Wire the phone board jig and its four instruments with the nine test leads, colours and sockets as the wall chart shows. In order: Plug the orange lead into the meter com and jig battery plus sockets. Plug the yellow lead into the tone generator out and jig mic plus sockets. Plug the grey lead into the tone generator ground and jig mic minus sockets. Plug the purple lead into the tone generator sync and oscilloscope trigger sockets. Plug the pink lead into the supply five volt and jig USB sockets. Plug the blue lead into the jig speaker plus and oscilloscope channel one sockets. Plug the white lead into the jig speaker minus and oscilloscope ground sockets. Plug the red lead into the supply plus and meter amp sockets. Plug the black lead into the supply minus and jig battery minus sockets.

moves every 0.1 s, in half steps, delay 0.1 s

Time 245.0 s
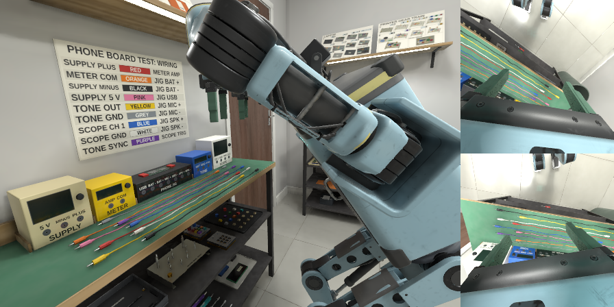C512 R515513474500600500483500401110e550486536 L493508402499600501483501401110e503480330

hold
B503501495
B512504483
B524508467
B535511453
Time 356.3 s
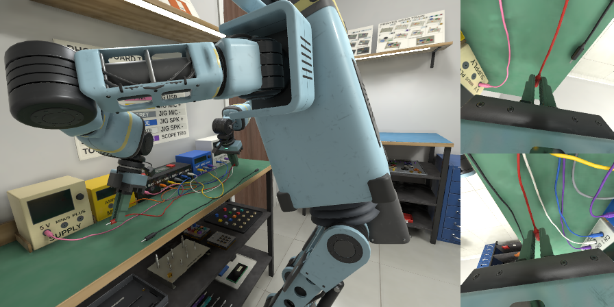C512 R503568503521591536413501549011e539495539 L419567383476591465584501445011e438489330

R499492498 L500492500
hold
L500500500
hold
B500503500
B500509500
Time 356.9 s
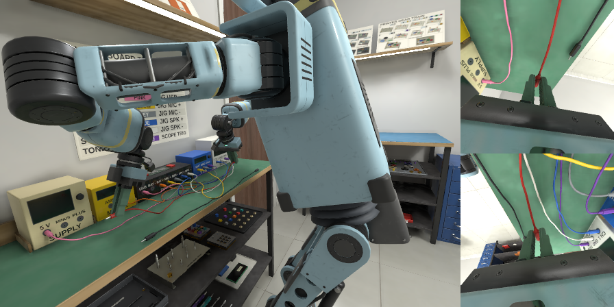C512 R503567503522591536413502549011e539495538 L419565383476591465584501446011e438489330

B500515500
B500520500
B500525500
R500500500 B500530500
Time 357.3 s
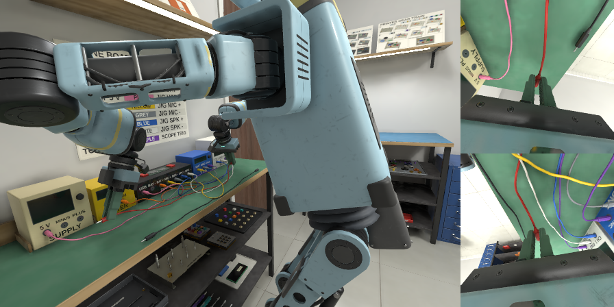C512 R498567496522591536413502549011e534495531 L414566376476591465584501446011e434489323

B500533500
B500534500
B500534499
B500534499
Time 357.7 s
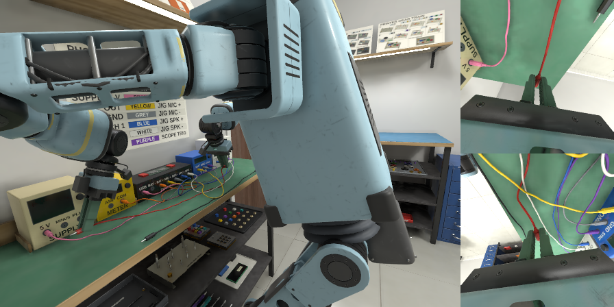C512 R490567483522591536413502549011e526495519 L406566363476591465584501445011e425489311

B500533500
B500530500
B500527500
B500522500
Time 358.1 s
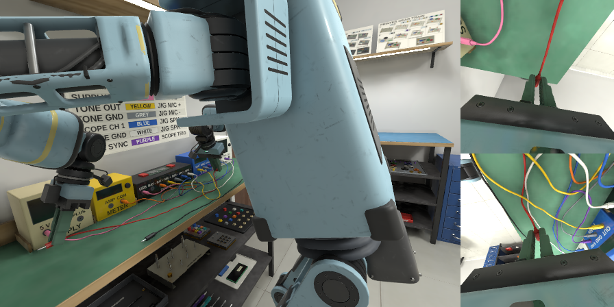C512 R483567472522591536413502549011e519495508 L399566352476591465584501445011e418489299

B500517500
B500511500
hold
hold
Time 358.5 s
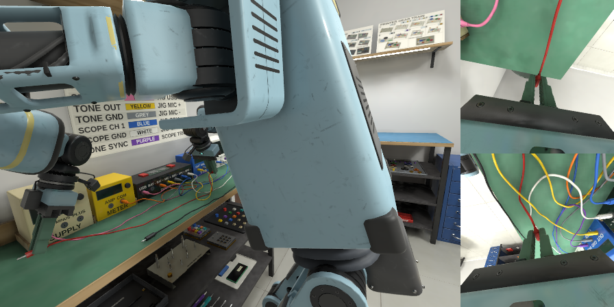C512 R480567467522591536413502549011e516495503 L396566347476591465584501445011e415489295

hold
hold
hold
R489500483501490502500 L505500504501510502500
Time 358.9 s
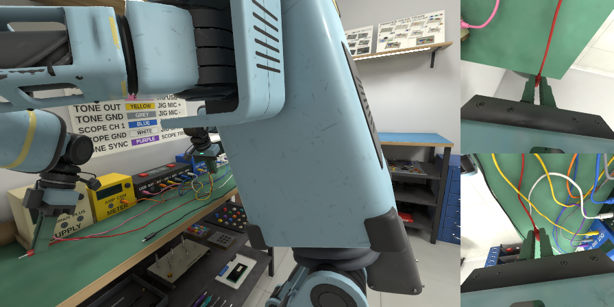C512 R480567468522591536413502549011e517495503 L396566348476591465584501445011e415489295

R478502466502480503500 L509500513502520503500
R461504458503474505500 L505502523503528505500
R447504455502468506500 L499502532505534504500
R439502454502466506500 L497502535505536504500
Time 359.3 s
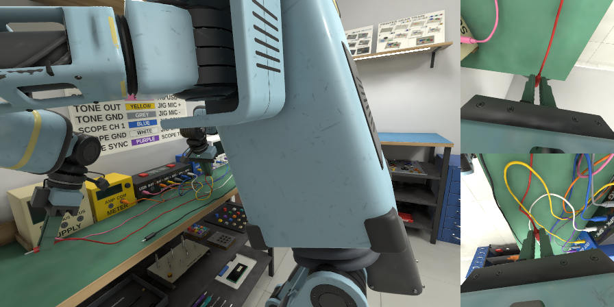C512 R472567460511591540405498531011e508496497 L397566352467590473571505430011e415489295

R437500455502466506500 L495502537506536506500
R439500454502464506500 L495502537508536505500
R439500454500464507500 L495500537507536503500e498494501
R440500455500466507500 L496500534507536503500e500492500
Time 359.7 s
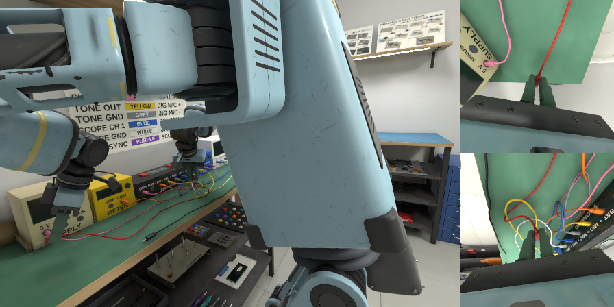C512 R460568451498590543400494508011e501495490 L396566359459590485552510415011e415489296

R440500455500466507500 L495500537508536505500
R437498455500464507500 L495502537507536503500
R440502455498466508500 L496504534506534501500
R440500455498466508500 L494500535508534502500
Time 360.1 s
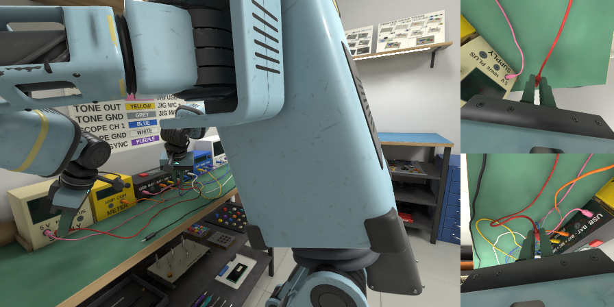C512 R445568440481590539403488479011e493494481 L395566368455589503524515404011e415489295

R440500455497464507500 L495500537508536502500
R440500455497464507500 L496500534508536502500
R439500454497466507500 L494500535507536500500e501494494
R439500454497466507500 L495500537509536499500e501492497
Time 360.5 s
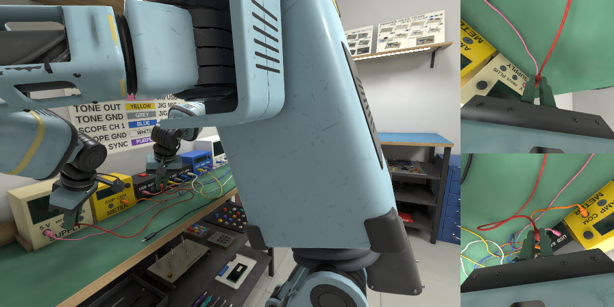C512 R432568430467589530413484454011e488494474 L394566376457588520497521402011e416488294

R440500455497466507500 L497500535509536499500e501496502
R438498456497464507500 L494500535509534499500e500496500
R440500455494464506500 L495502537508534497500
R440500455494466506500 L495502537506536498500
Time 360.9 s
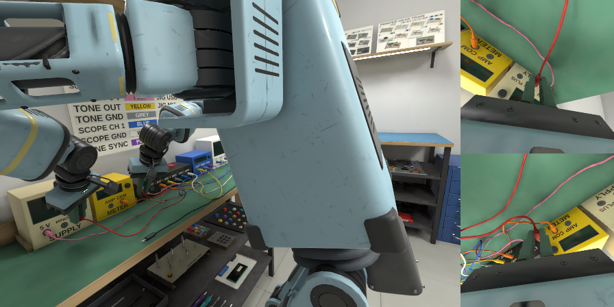C512 R420568421458589520426479436011e486494469 L393567383464587534474526407011e416487294

R441502457496466505500 L494504535506536498500
R446514464496470505500 L491514534508532497500
R450528475495476503500 L489526531505526497500
R466538491 L490538521503516498500
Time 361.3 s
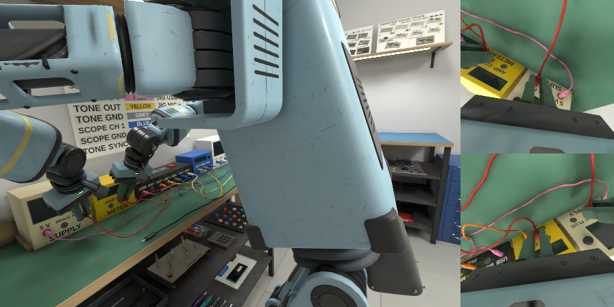C512 R407570413452587506444475421011e483496463 L391569391476585546452531418011e414487297

R485540503498496501500 L490540511
R496526505 L495526503
Le498498508
R502500499
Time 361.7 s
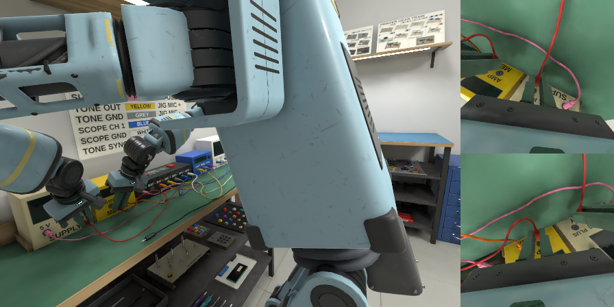C512 R404576413451587503447473419011e483502460 L389575393478585548449532420011e413490301

hold
hold
hold
R497500502 L498498501498500501500
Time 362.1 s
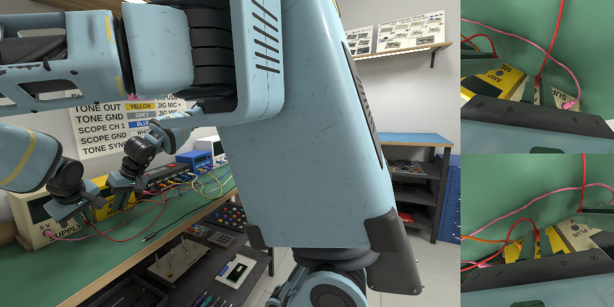C512 R404576412451587503447473419011e483501459 L389575393478585548449532420011e413489301

R496500505502500499500 L495498503
R494500506 L492500505498500501500
R490500507 L490500507
R488500508 L489500509
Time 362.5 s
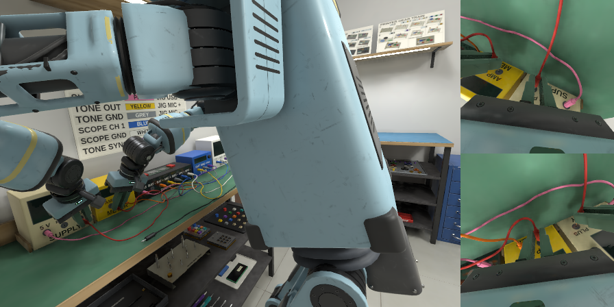C512 R403576413452587504447474419011e483501459 L388575394478586547448530420011e413489303

R488500508 L489500509
L493500504
hold
hold
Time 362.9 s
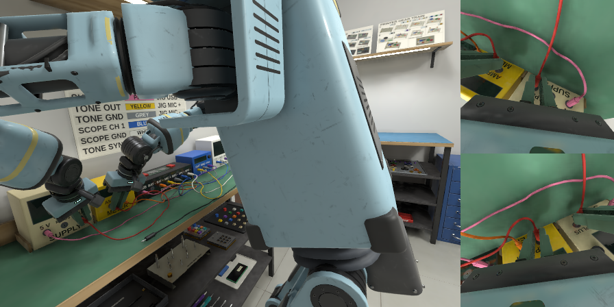C512 R401577414452588504447474419011e483502458 L387575395478586547448531420011e412489304

hold
R495498503 L496500500
R492498505 L492500503
R491498508 L489500505
R488498510 L485500507
R486498511 L484500508
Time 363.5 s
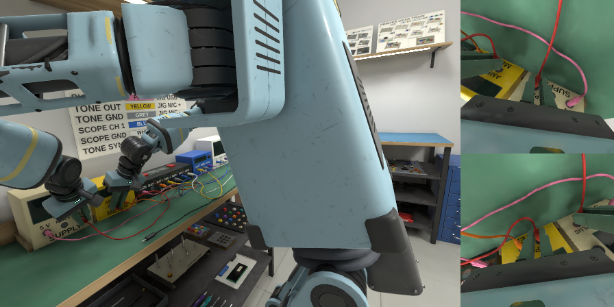C512 R400577415452588503447474419011e483502457 L386575396478586547448531420011e412489305

R485498510 L484500508
R482498512 L480502510
R480498513 L479502511
R479498516502502503500 L477502512
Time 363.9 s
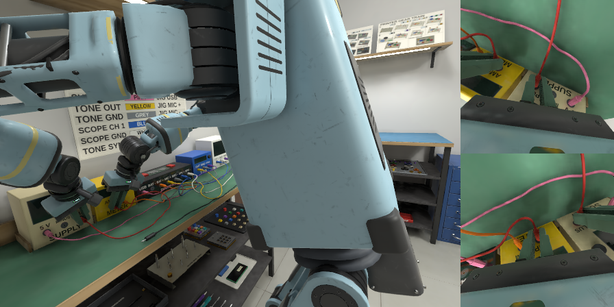C512 R399577415453588503447474419011e483502457 L385575396479586547448531420011e411489307

hold
hold
R491498508 L489502505
R496498505502502503512 L496502500502500503512
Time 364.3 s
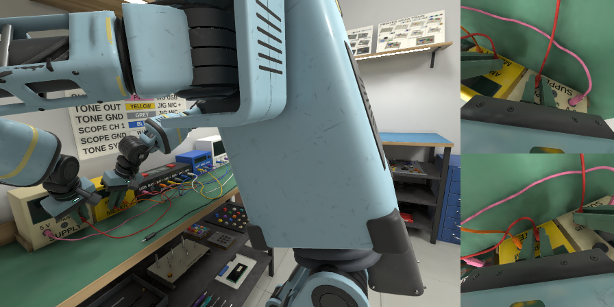C512 R399577416453588503447475419011e483502456 L385575397479586546448531420011e411489307

R498498504 L497500499
R500502500
L502500499
R503494498 L503498498
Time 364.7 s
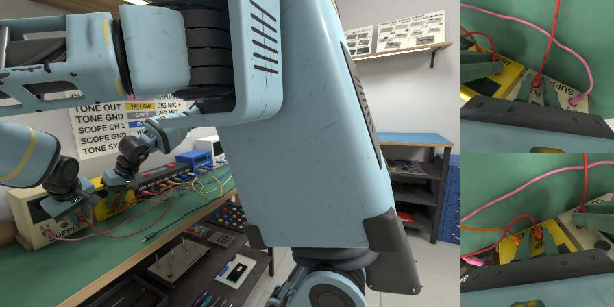C512 R398576417452588504446475420023e483502457 L384575397478586547448531420023e411489306

R512472500 L517496489
R523448506500502500500 L529486479500498500500
R549452528502512499500 L526464478498496501500e508480468
R572470549503522498500 L515448483498492501500e507472474
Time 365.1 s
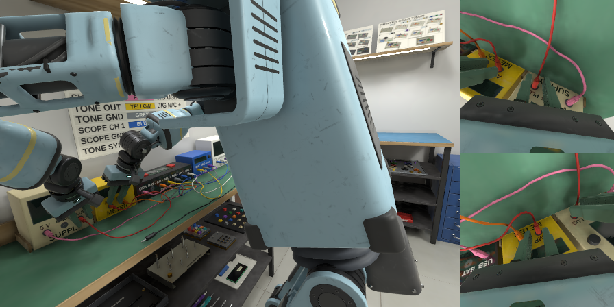C512 R401570417452587505446474420023e483498461 L388574394478585547449531420023e413489302

R585488564502528496500 L520458490496484500500
R589498571502530496500 L527478494494476502500
R591502574504532495500 L531492497494472502500
R588500574504532495500 L533498495494472502500
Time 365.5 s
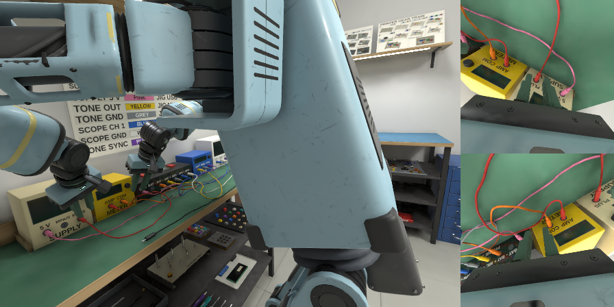C512 R418566429455588515431477431023e489493476 L392565391472586541458528414023e414486299

R590502573503532493500 L533498495494472502500
R590502573503532493500 L533498495494472502500
R591502574503532493500e548488552 L536500496494472502500
R591502574503532493500 L536500496494472502500
